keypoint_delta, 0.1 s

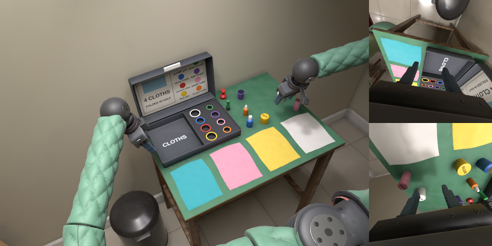R 338 878 911, -14 94 32, -91 0 -42, 56. L -199 804 654, 31 94 14, -41 0 91, 59. Camera 959, -7 73 68, 100 9 0

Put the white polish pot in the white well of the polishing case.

R503501514 L500500500
